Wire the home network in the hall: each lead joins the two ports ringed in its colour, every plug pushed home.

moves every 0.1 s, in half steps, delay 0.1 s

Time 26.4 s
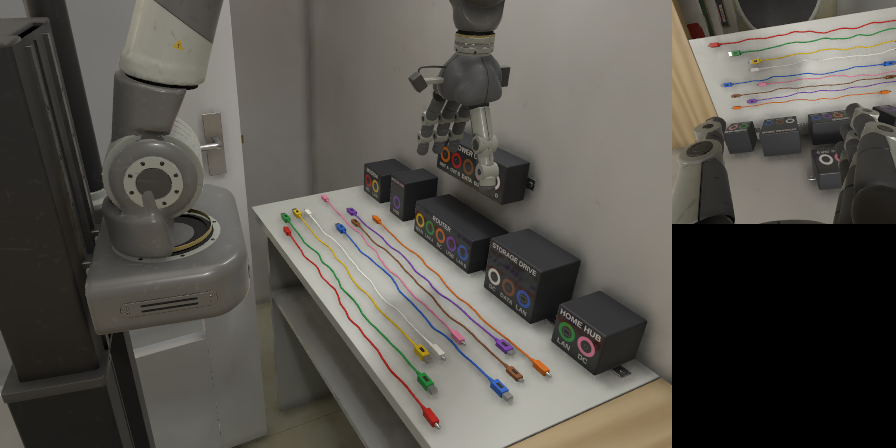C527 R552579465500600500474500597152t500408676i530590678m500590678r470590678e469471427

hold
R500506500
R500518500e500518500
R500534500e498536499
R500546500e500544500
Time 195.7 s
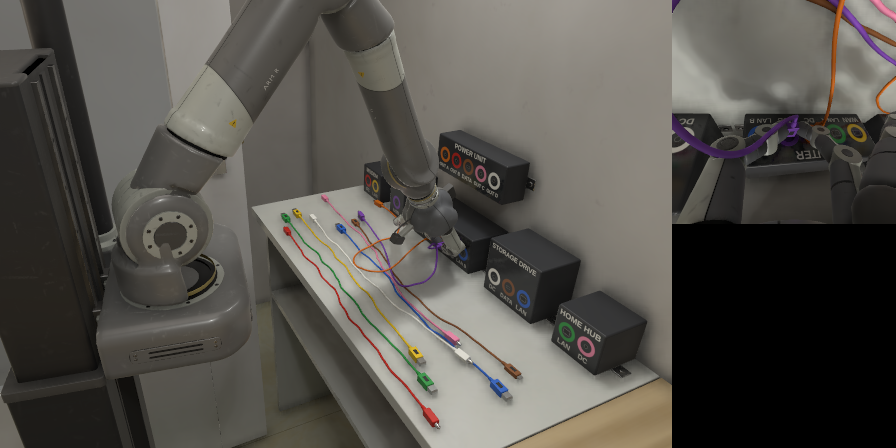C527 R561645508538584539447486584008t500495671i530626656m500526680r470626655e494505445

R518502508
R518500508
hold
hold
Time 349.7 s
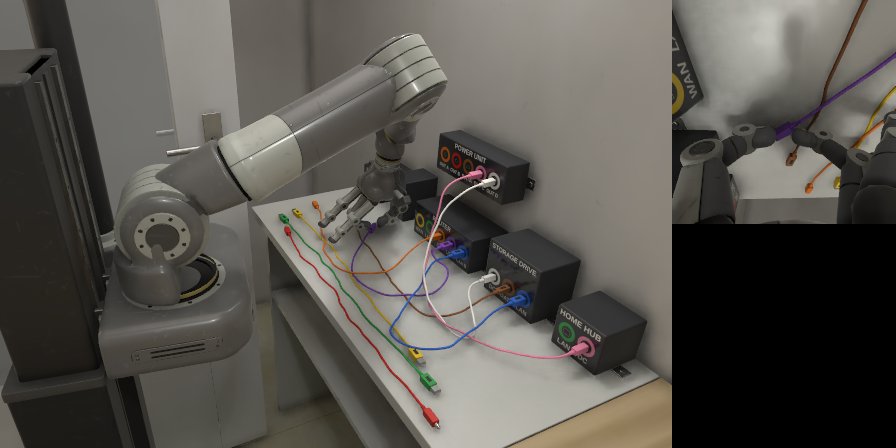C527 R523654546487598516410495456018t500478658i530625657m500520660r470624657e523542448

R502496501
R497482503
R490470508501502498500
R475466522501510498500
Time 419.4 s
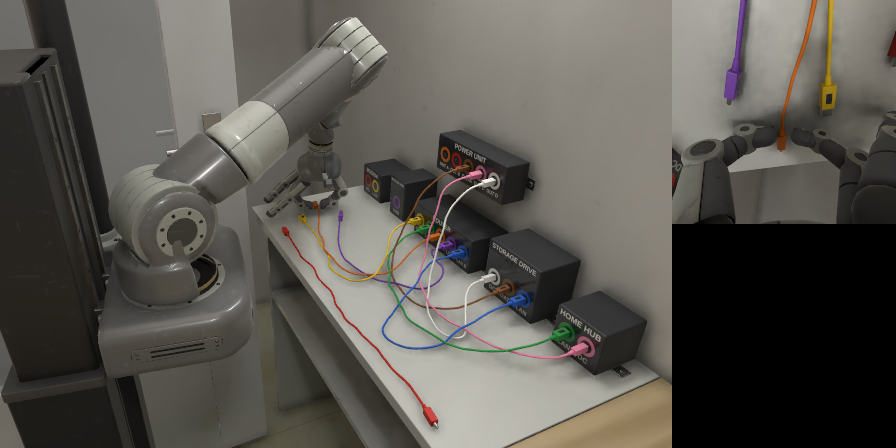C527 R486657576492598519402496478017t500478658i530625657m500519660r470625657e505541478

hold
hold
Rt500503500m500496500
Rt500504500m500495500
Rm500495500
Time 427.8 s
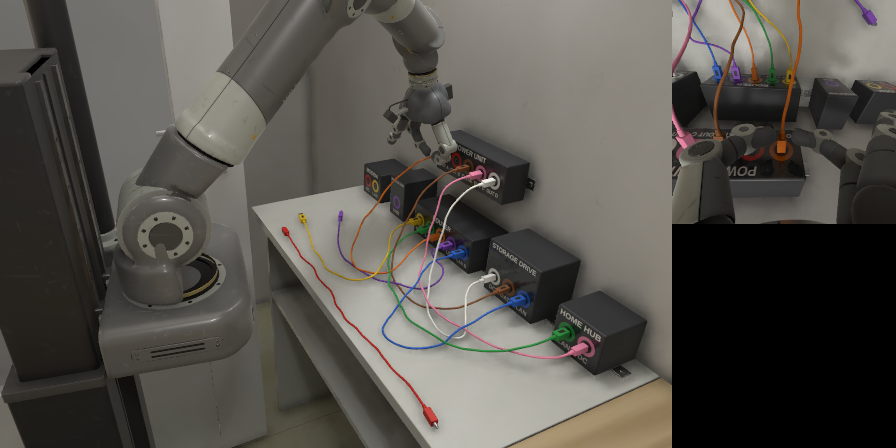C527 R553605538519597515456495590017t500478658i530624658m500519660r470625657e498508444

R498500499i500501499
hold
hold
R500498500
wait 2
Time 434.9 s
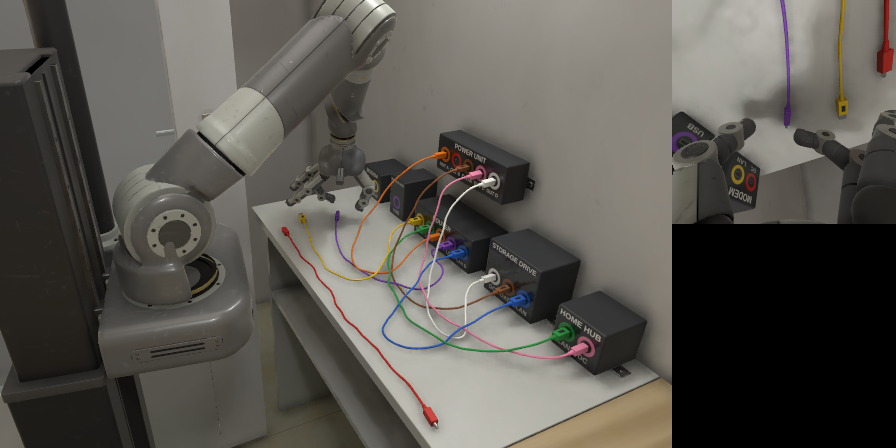C527 R503645562497597523401495510051t500446676i530620661m500521659r470624657e506525462

R512502497496502498500t500493500
Rt500493500
R503500499t500492502i500501499m500492497r500498502
Rt500508502i500498502m500481490r500494505
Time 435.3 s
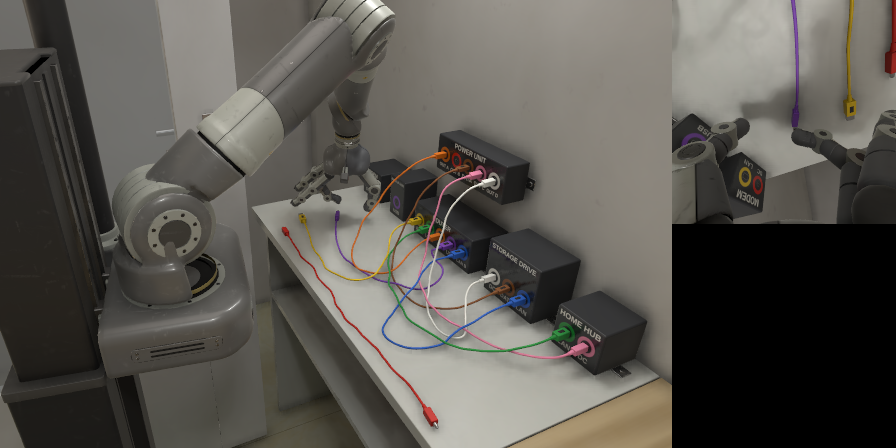C527 R505645561498598521401496512057t500438676i530623659m500519660r470625657e506526463

Rt500525500i500494505m500473482r500493506
Rt500529498i500492507m500478485r500492506
Rt500523497i500492506m500490495r500492506
Rt500477499i500508493m500525516r500507494
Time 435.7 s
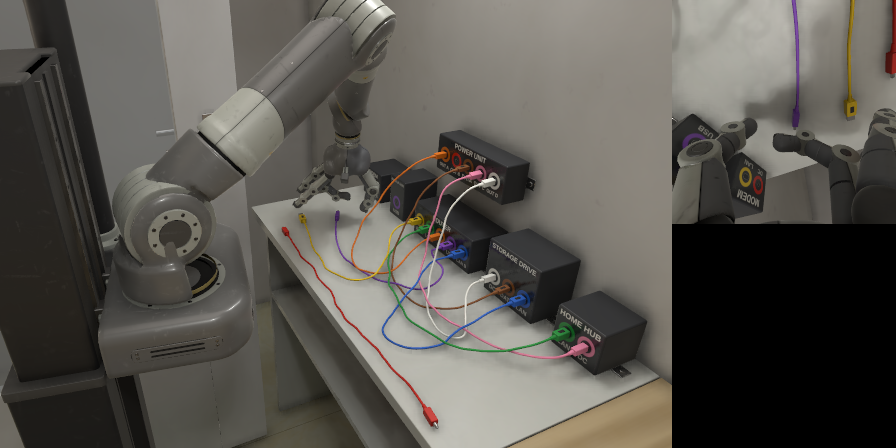C527 R505645561498598521401496512009t500459676i530615665m500492643r470616663e506526463

Rt500476500
Rt500477500
Rt500488499m500509503
R500500500t500491500
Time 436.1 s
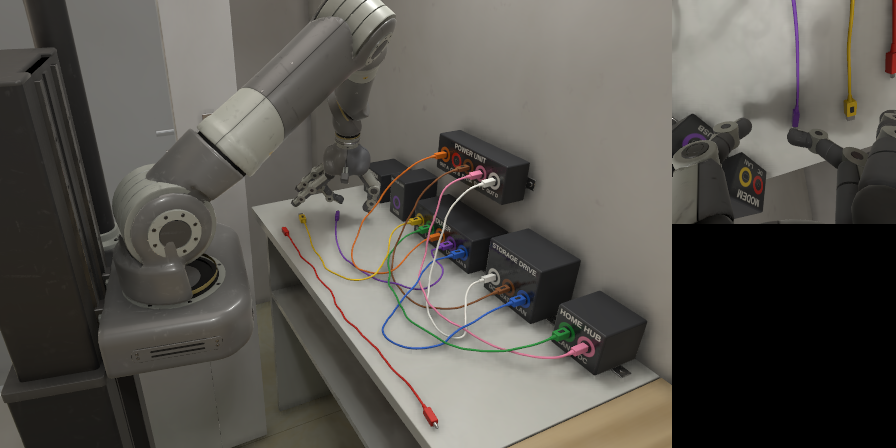C527 R505645561498598521401496511054t500440676i530624658m500517660r470624657e506526463

Rt500493500i500501499
Rt500491501i500499500m500494497r500499501
Rt500508502i500495504m500482490r500495504
Rt500526501i500493506m500473483r500493506
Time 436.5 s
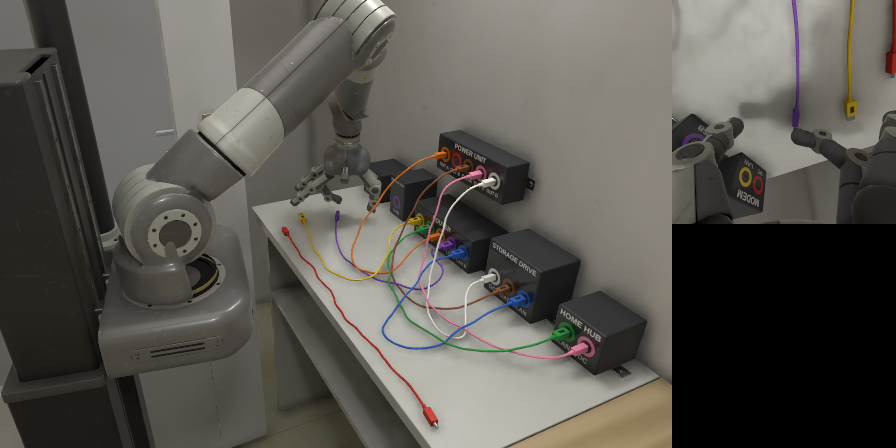C527 R505645561498598521401496511063t500430677i530623658m500516658r470624657e506526463

Rt500533499i500492506m500477485r500492506
Rt500489497i500499501m500516509r500498502
Rt500486498i500507494r500507495
Rt500488498
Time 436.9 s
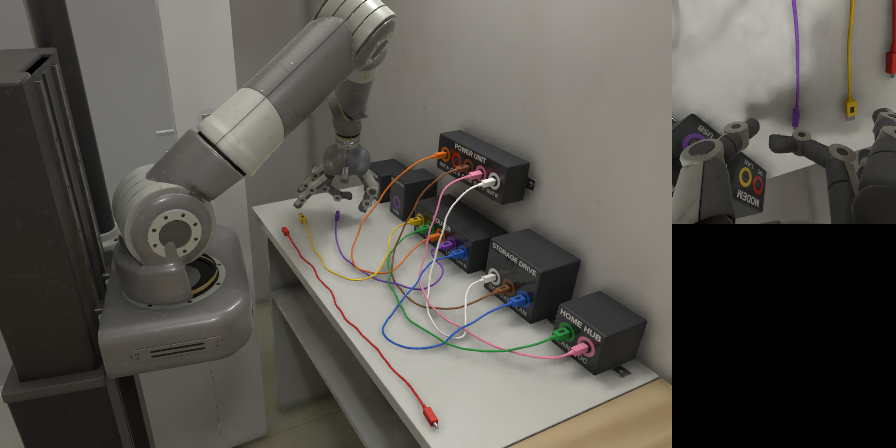C527 R505645561498598521401496511034t500446678i530617663m500503653r470618662e506526463

Rt500496499
Rt500496499
Rt500495500
Rt500495500
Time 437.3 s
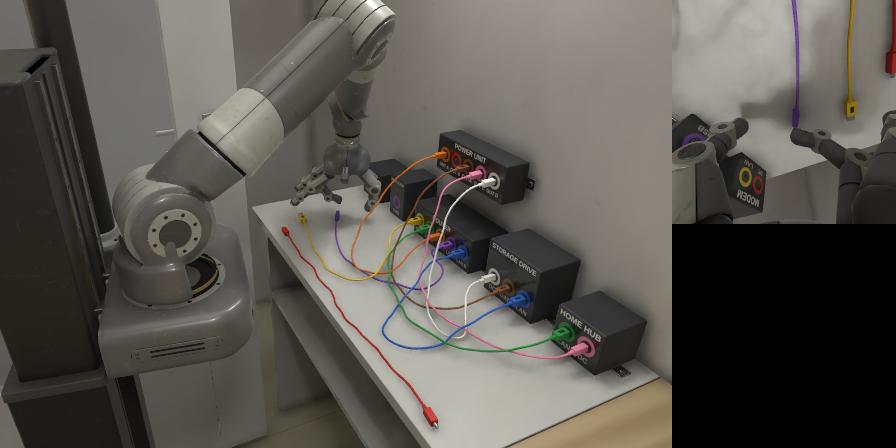C527 R505645561498598521401496511061t500434676i530624657m500518660r470624657e506526463

Rt500499500
Rt500501500
Rt500503499
Rt500504499
Rt500504500
Rt500504500
Rt500504500
Rt500502500
hold
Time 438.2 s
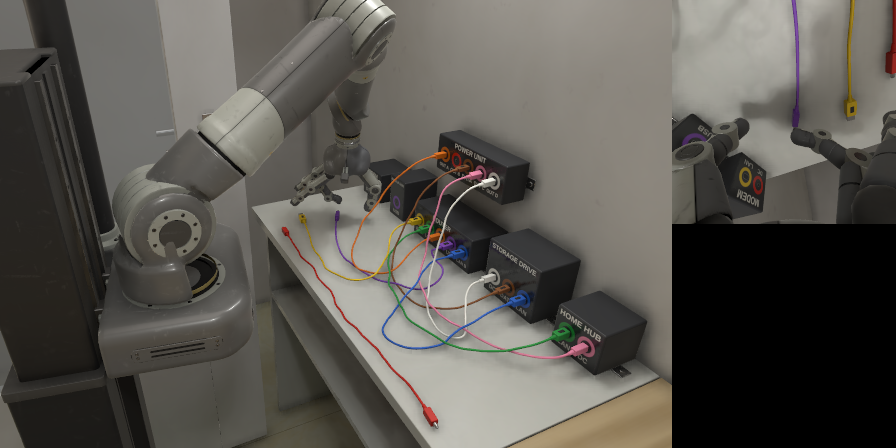C527 R505645561498598521401496511054t500440675i530624657m500518660r470624657e506526463

Rt500499500
Rt500498500
Rt500493501m500498499
Rt500503502i500496504m500486493r500497503
Rt500519501i500493506m500476485r500493506
Rt500529499i500493506m500474483r500493506
Rt500525497i500492506m500485490r500492506
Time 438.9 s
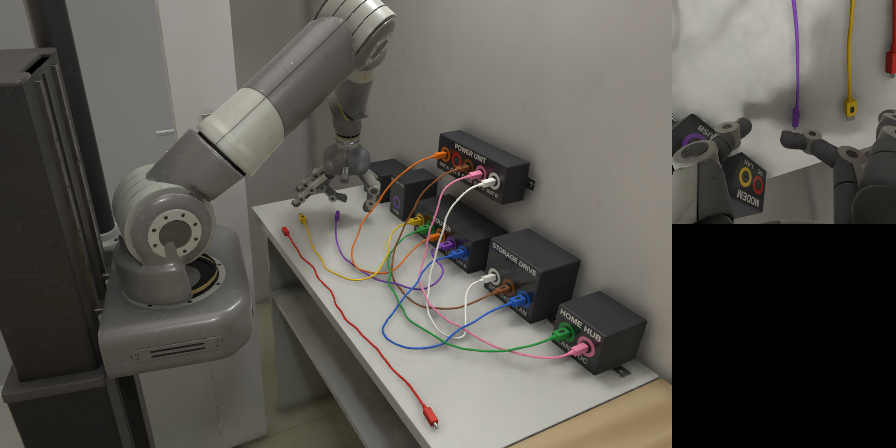C527 R505645561498598521401496511021t500453677i530619662m500497647r470619662e506526463

Rt500516497i500492506m500496500r500492506
Rt500470500i500508493m500527516r500508493
Rt500474502
Rt500487501i500510492
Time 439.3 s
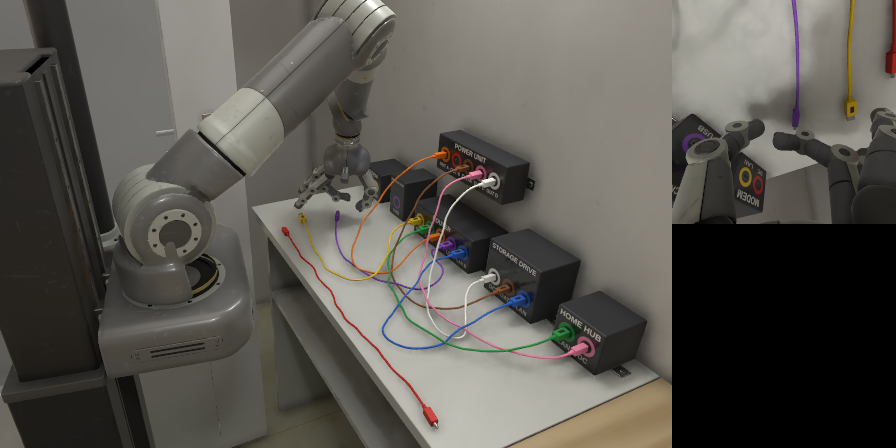C527 R505645561498598521401496511040t500447677i530621660m500510657r470621660e506526463

Rt500482499
Rm500503501r500501499
Rt500485500
Rt500493499
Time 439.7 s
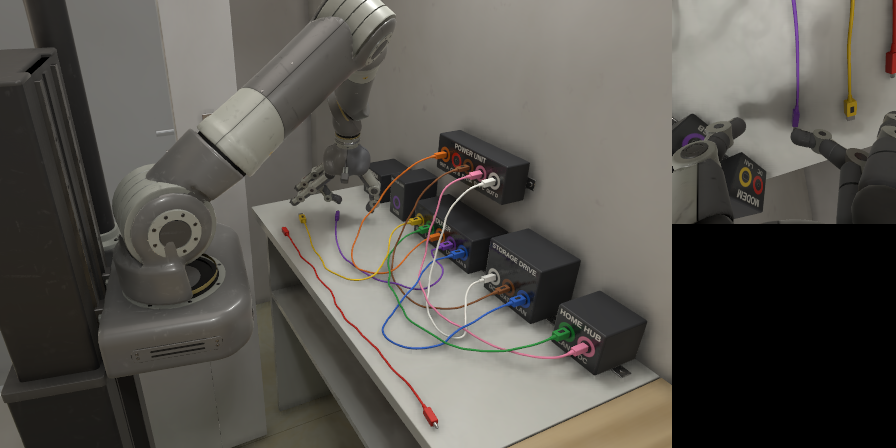C527 R505645561498598521401496511065t500431677i530625657m500519660r470625657e506526463

Rt500499499
Rt500503499
Rt500508500
Rt500510500
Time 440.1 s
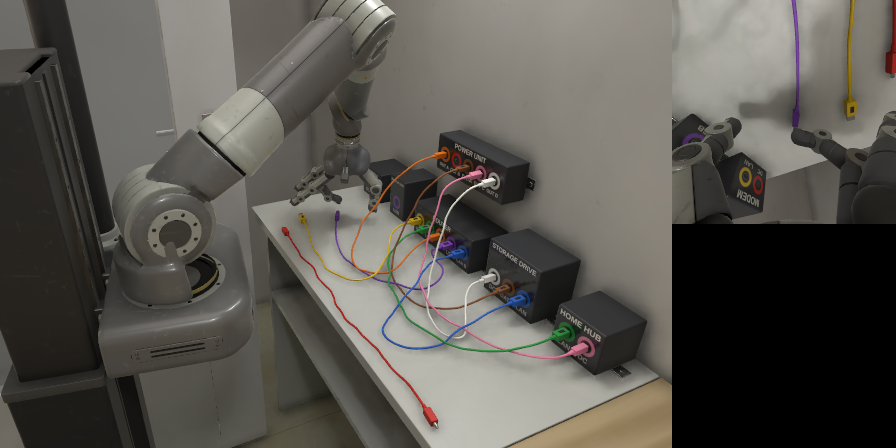C527 R505645561498598521401496511064t500431676i530625657m500519660r470625657e506526463

Rt500511500
Rt500509500
hold
hold
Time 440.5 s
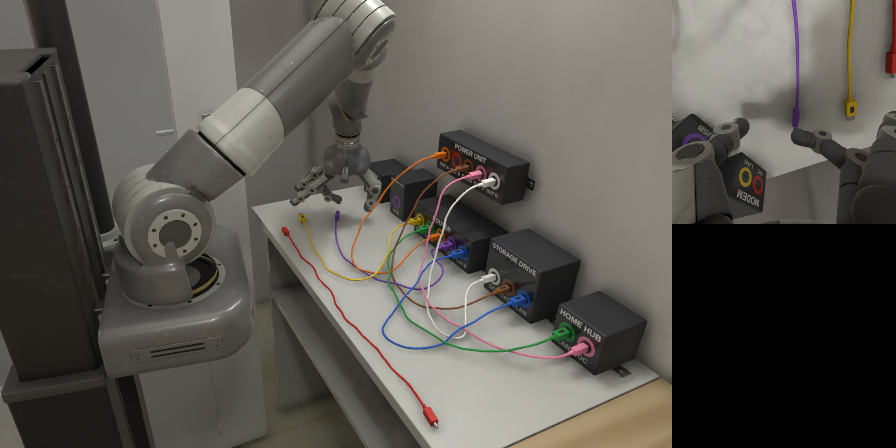C527 R505645561498598521401496511052t500443676i530625657m500519660r470625657e506526463

hold
Rt500498500
Rt500496500
Rt500490501m500497499
Rt500503501i500497503m500485492r500495504
Rt500520500i500493506m500475484r500493506
Rt500528498i500491508m500475483r500492506
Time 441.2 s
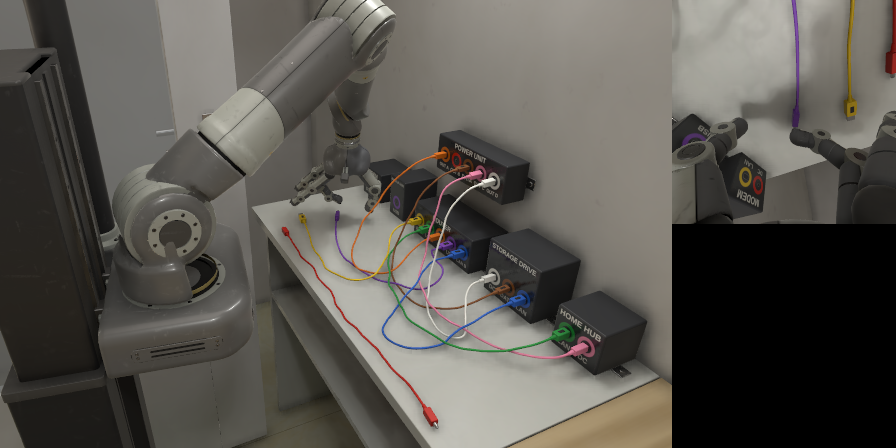C527 R505645561498598521401496511046t500440677i530623658m500510655r470622659e506526463

Rt500523498i500492506m500486492r500492506
Rt500515497i500492506m500496501r500492506
Rt500507499i500493505m500502505r500492505
Rt500512490i500514488m500519515r500511492
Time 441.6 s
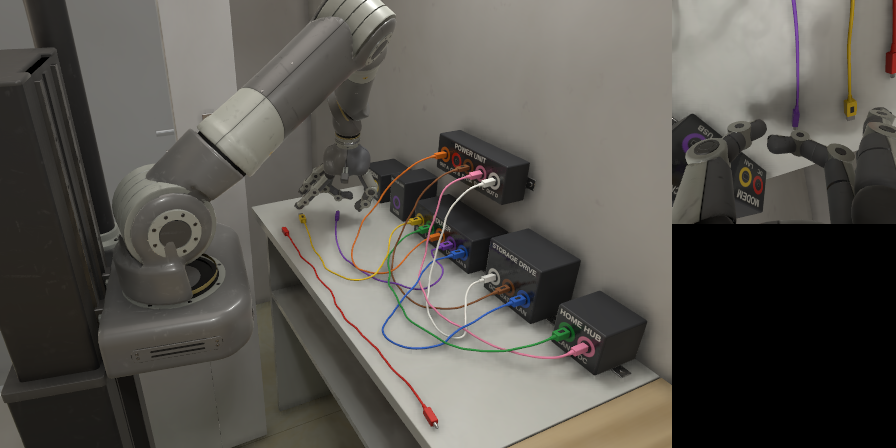C527 R505645561498598521401496511002t500467674i530610669m500492646r470612666e506526463

Rt500511484m500527513r500513490
hold
Ri500510492m500512503r500504496
Ri500508493
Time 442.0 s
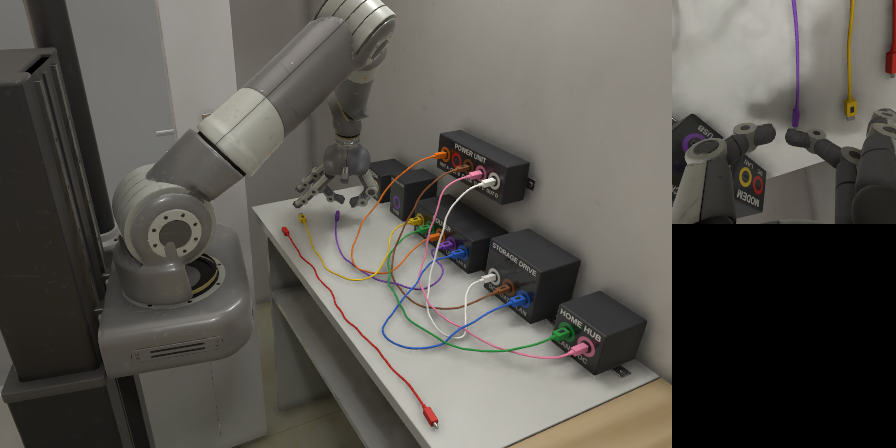C527 R505645561498598521401496511015t500478660i530619662m500517659r470623658e506526463

R498500499i500504496r500501499
R486496502493504497500
R471492507485508493500e470494533
R464496508490506493500
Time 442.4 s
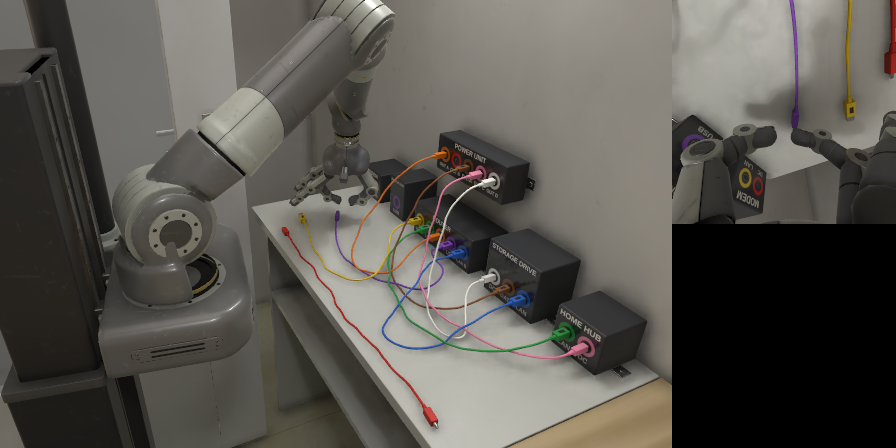C527 R503645561500599517401498514016t500479658i530624657m500519660r470625657e503525466

R467502505
R480502500
hold
hold
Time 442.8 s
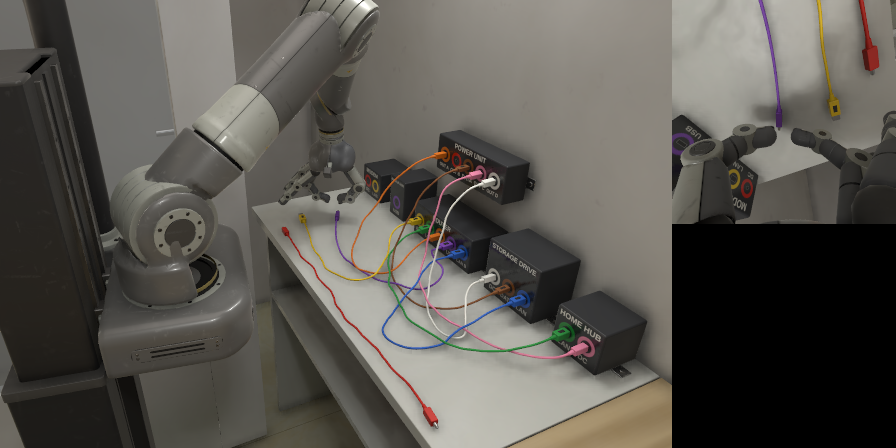C527 R497645562503599514401500515016t500479658i530625657m500519660r470625657e500524469

R500500500
hold
Rt500493507m500507507
Rt500473519m500528518
Rt500451521m500553520
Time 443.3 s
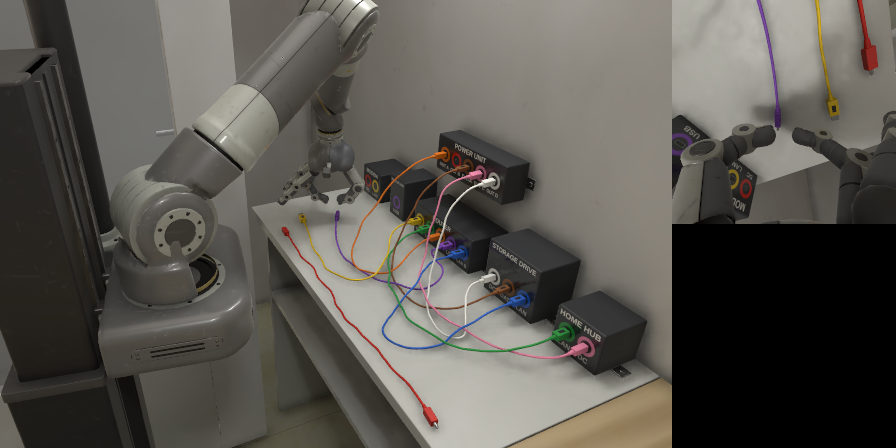C527 R497645562502599514401500515034t500471666i530625657m500528669r470625657e500524469

Rt500443512m500560510
Rt500453500m500542500
Rt500472496m500521496
Rt500486496
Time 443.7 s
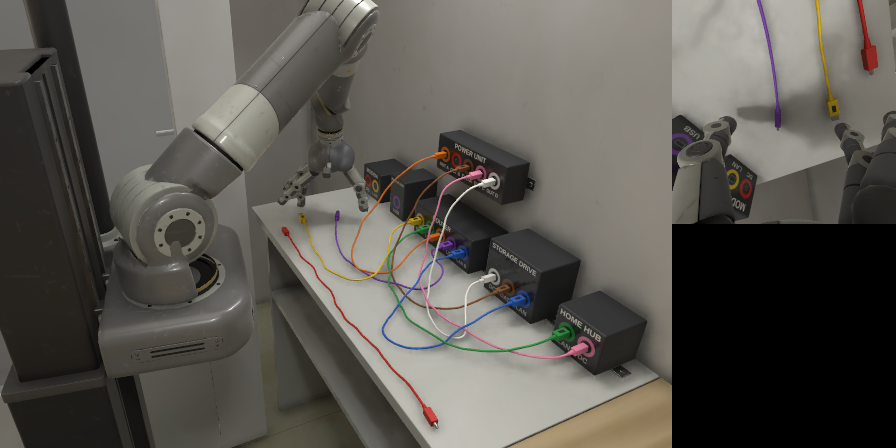C527 R497645562502599514401500515151t500413678i530625657m500587679r470625657e500524469

hold
Rt500502500i500502499m500499499r500495504
Rt500502499m500492502r500484512
Rt500523507m500480506r500483513
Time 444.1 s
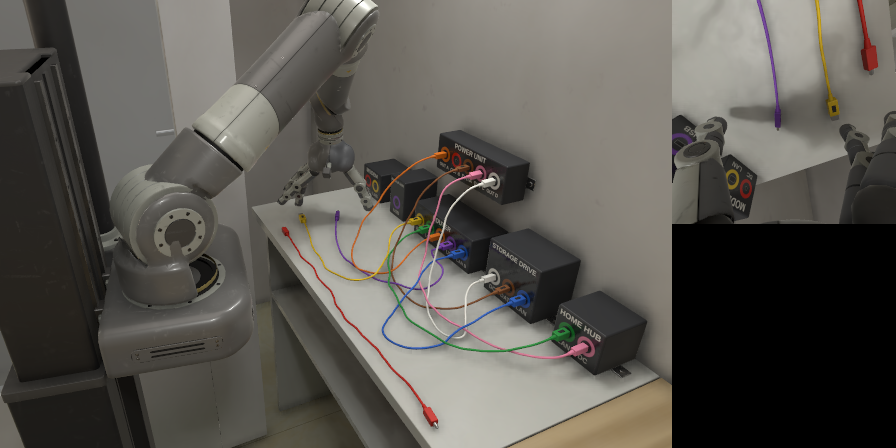C527 R497645562502599514401500515152t500411676i530626656m500587678r470619661e500524469

Rt500531509m500480505r500482512
Rt500532508m500480504r500481510
Rt500532505m500479503r500481509
Rt500532502m500482502r500480508
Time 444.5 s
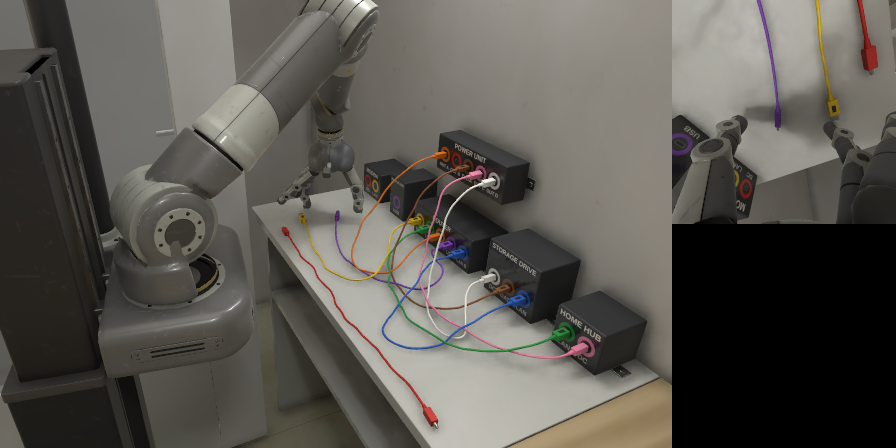C527 R497645562502599514401500515095t500443685i530626655m500562684r470595676e500524469

Rt500532499m500486500r500480507
Rt500526497m500491499r500480506
Rt500521495m500494498r500480505
Rt500517493m500494498r500479503
